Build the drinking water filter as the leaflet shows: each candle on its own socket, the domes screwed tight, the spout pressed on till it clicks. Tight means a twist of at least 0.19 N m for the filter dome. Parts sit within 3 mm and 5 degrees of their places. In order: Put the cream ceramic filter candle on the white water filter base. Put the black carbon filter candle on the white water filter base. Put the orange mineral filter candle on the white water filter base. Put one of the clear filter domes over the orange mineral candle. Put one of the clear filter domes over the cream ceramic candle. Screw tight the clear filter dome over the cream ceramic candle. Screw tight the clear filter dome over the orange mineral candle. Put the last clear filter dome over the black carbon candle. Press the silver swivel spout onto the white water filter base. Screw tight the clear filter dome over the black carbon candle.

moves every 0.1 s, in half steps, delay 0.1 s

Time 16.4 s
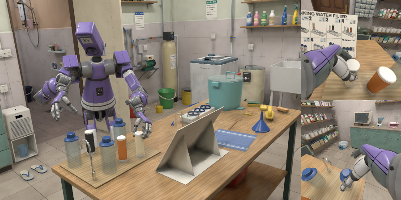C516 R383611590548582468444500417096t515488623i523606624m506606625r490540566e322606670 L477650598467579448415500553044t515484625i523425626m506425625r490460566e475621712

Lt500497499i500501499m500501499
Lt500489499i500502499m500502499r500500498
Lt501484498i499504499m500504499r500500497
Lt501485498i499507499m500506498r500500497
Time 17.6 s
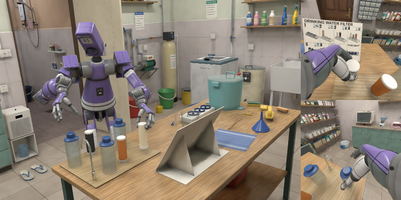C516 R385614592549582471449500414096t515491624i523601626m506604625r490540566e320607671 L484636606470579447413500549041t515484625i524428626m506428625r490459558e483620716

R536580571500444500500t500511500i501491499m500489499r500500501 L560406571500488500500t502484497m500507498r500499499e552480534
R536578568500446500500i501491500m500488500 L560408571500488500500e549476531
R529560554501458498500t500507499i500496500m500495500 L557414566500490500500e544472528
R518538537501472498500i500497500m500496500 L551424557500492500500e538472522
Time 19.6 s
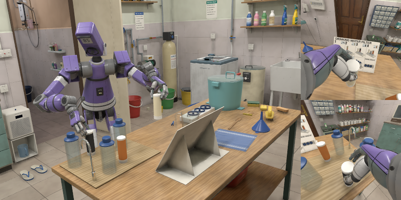C516 R401646612554584498497500400061t515509624i524585625m506585625r490540566e316620681 L505605630478579443407500536041t515483624i524428626m506427625r490458556e500612727

R506512502t500502500i500498500m500497500
R502506501t500505500i500495500m500495500
R500504500
Rt500505500i500495500m501495500
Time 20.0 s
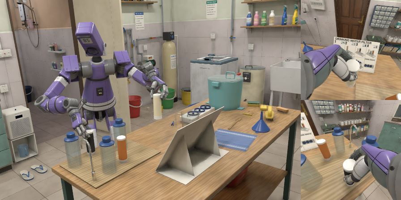C516 R403650612554584498497500400056t515511624i524582625m506582625r490540567e317621681 L505605630478579443407500536041t515483624i524428626m506427625r490458556e500612727

Rt500504500i500495500m501495500
Rt500504500i500495500m500495500 Lt503485498i499508498r500499500
Rt500504500i500495500m500495500
Rt500499500i500495500m500499500
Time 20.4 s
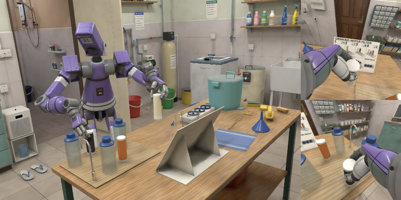C516 R403650612554584498497500400046t515516624i524577626m507577625r490540567e317621681 L505605630478579443407500536041t515483624i524428626m506427625r490458556e500612727

Ri500494500
Rt500505499i500498499m500497499r500500499
Rt501513498i499497499m500495499r500500497
Rt501518497i499496499m500493498
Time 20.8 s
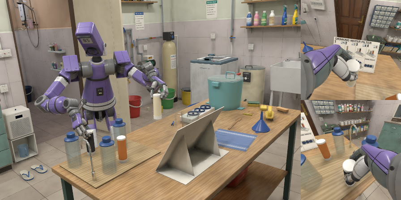C516 R403650612554584498497500400043t515515624i524572626m507575625r490540566e317621681 L505605630478579443407500536041t516484625i524428625m506428625r490457556e500612727

R500494500t501515498i499494499r500500497
R500486500t501515498i499493499m499492498r500500497
R500468500t501514498r500500497
R500450500r500500497
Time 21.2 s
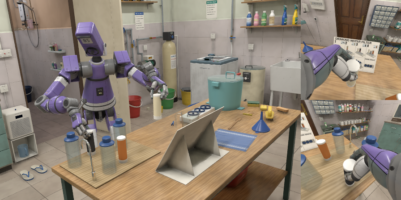C516 R403649612554584498497500400041t515518624i524573625m506575625r490540562e317621681 L505605630478579443407500536041t516484625i524428625m506428625r490457556e500612727

R500420500e498466479
R500400500r500501497e499458473
R500388500e506456470
R500384500e513454467
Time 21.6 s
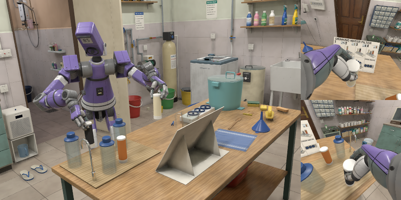C516 R403636611554584498497500400041t515518624i523573625m506574625r490540560e317615677 L505605630478579443407500536041t516484625i524428625m506428625r490457556e500612727

R495382497500504500500r500501498e516450467
R487396491502510501500
R471410475500520500500 Lt501484498
R457430460500532500500
